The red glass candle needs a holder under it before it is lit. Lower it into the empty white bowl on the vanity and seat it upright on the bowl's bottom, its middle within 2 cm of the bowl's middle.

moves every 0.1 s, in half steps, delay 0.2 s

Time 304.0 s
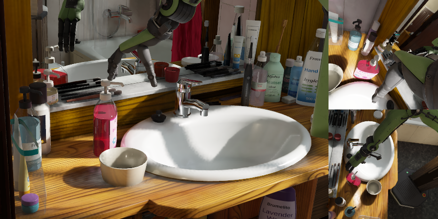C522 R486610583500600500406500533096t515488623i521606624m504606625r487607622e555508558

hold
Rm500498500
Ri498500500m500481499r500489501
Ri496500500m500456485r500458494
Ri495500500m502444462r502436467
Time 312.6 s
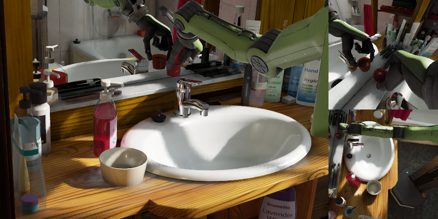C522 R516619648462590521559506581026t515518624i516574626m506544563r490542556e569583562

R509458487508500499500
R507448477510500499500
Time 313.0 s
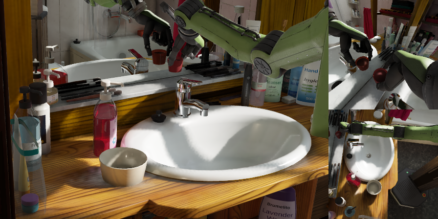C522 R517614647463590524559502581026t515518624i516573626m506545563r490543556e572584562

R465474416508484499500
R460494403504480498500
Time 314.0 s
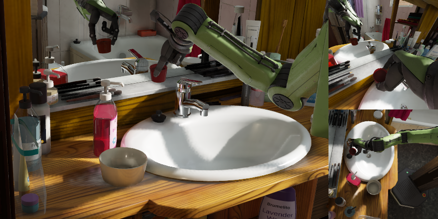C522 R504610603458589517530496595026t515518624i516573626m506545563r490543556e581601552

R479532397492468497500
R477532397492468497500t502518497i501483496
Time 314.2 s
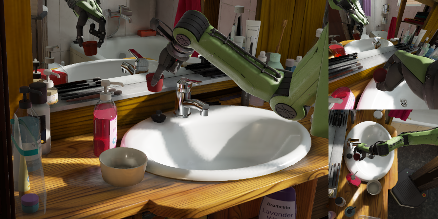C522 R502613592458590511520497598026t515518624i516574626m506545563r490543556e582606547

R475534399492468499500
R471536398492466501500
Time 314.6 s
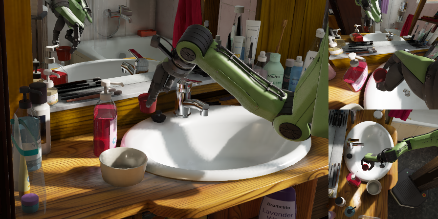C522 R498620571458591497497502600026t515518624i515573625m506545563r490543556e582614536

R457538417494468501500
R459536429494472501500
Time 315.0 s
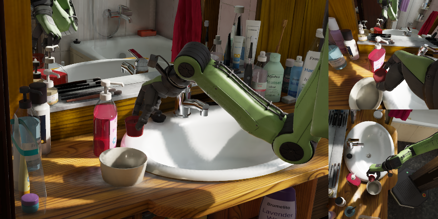C522 R490628551460590483473506596026t515518625i514573625m506545563r490543556e579621522

R481518470498488500500
R488512479500492500500
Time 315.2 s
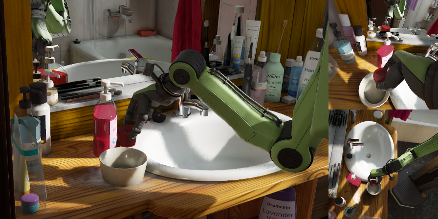C522 R487631545461590479465507593026t515518625i514573625m506545563r490543556e578622517

R493506487500496500500
R497504494500498500500
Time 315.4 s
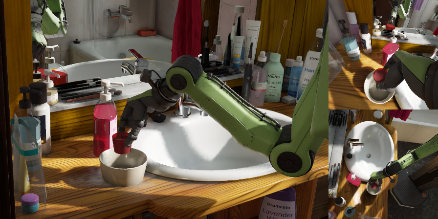C522 R485633542462590476460508592026t515518625i514573625m506545563r490543556e577623514

R496500498
R498500498
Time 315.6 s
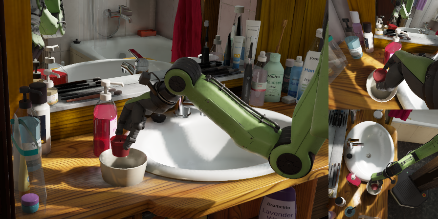C522 R484634540463590475459508591026t515518625i514573625m506545563r490543556e576623513

hold
R500500498500500500500t500518496i503483496
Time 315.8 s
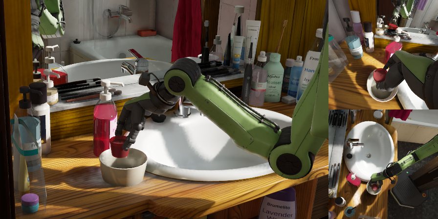C522 R483634540463589475458508591026t515518625i514573625m506545563r490543556e576623512

hold
hold
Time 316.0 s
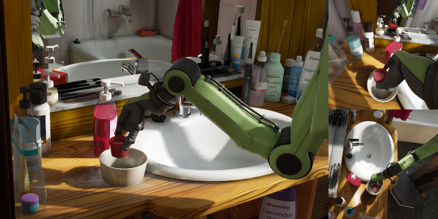C522 R483634540463589475458508591026t515518625i514573625m506545563r490543556e576623512

R502512500
R502524498500498502500
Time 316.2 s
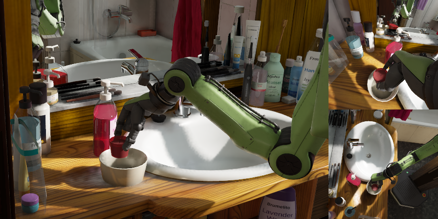C522 R483634540463589475458508590026t515518624i515574625m506545563r490543556e576623512

R504536496
R502540498
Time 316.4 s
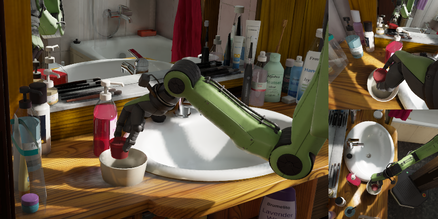C522 R484636540463589475458508590026t514518624i515574625m506545563r490543556e576624512

R502540500
R500534500500498502500
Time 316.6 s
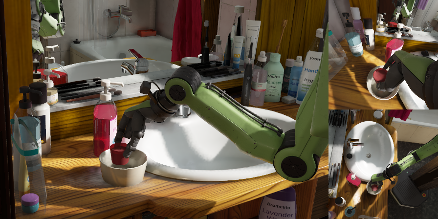C522 R484638540463589475457508590026t514518624i515574625m506545563r490543556e578624511

R500526498
R500518500
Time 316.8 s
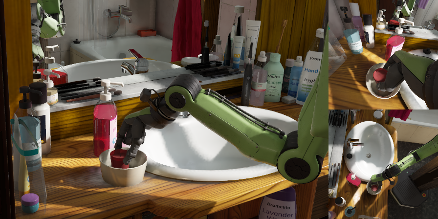C522 R484644540462589474457508590026t514518624i515574625m506545563r490543556e580625510

R502516500
R500512500
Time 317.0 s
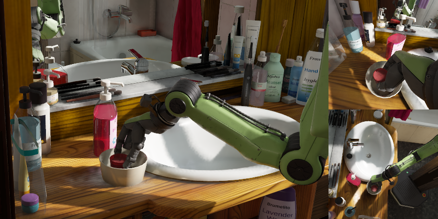C522 R484646539462589474457507590026t514518624i515574625m506545563r490543556e581625510

R500510500
R500506500
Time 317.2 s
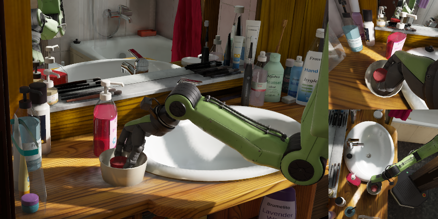C522 R484647540462589474457507590026t514518624i515574625m506545563r490543556e582625509

hold
hold
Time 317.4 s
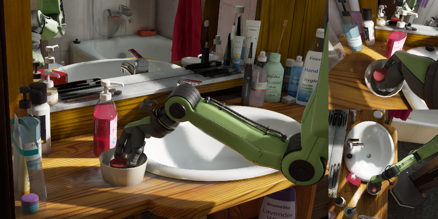C522 R484649540462589474456507590026t514518624i515573625m506545563r490543556e582625509

hold
R500502500t501509499i501491499
Rt500501500i500500501
Rt500499500i500502500
Rt500497500i500502500
Rt500496500i500503499
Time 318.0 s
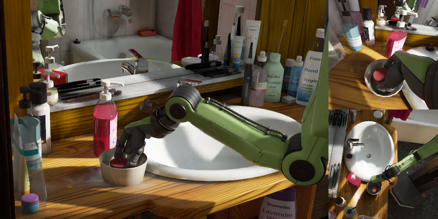C522 R484649540462589474456507590027t514518624i516574626m506545563r490543556e582625509

Rt500496500i500503500
Rt500498500i500503500m500499503r500499502
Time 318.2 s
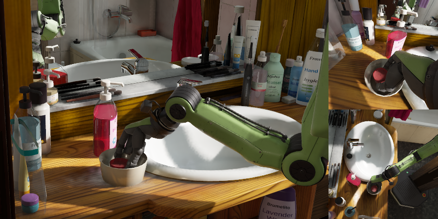C522 R484649540462589474456508590028t514517624i515576626m506545563r490543556e582625509

Rm500499506r500499505
R500496500r500499505
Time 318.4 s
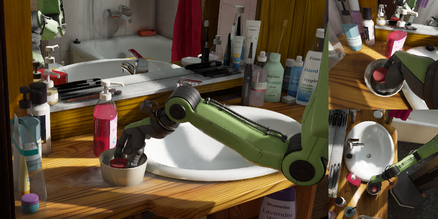C522 R484649540462589474456508590032t514514624i515578625m506545563r490543556e582625509

R500490498t501501500m500500506r500499505
R500482496m500500506r500499505
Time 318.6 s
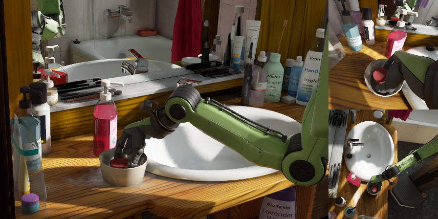C522 R484649540462589474456508590033t514513624i515579626m506544564r490542557e582625509

R500476496r500499505
R502466498m500500503
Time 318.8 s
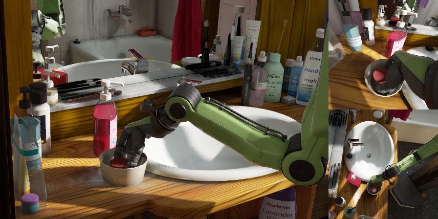C522 R484648539462589474457508590033t514513624i515579626m506544569r490541561e582625509

R502454498502500498500
R504442498
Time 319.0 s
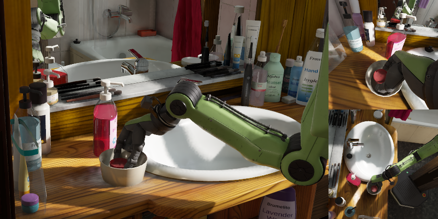C522 R484646539462589474456507590033t515514624i515579626m506543573r490541564e582625509

R508434497
R517440496502502500500
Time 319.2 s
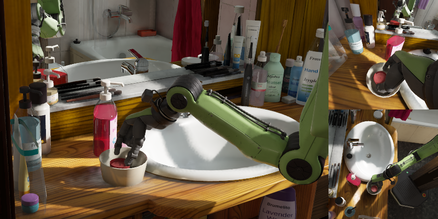C522 R485641539462589475457507590033t515514624i515579626m506543574r490540566e580625510

R527456493502502500500
R529474493
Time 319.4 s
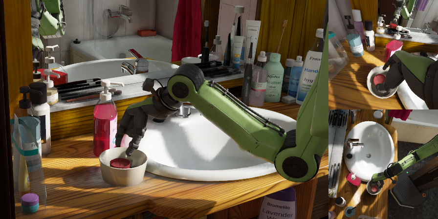C522 R485634539462589475457507590033t515514624i515579626m506544574r490540566e579624511

R523488494
R515496496500500498500
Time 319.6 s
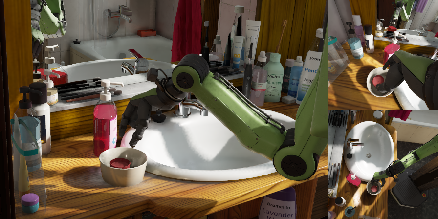C522 R488629538462589476458506590033t515514624i515579626m506544574r490540566e579624512

hold
hold
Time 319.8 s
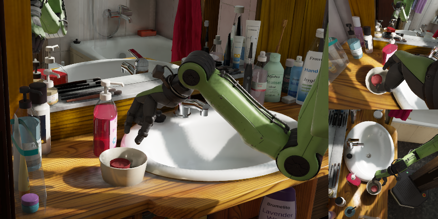C522 R490628538462590477458505591033t515514624i515579626m506544574r490540566e581624513

hold
hold
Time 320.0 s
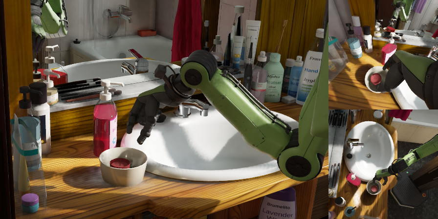C522 R491628537463590477458506591033t515514624i515579626m506544574r490540566e581624513

hold
hold
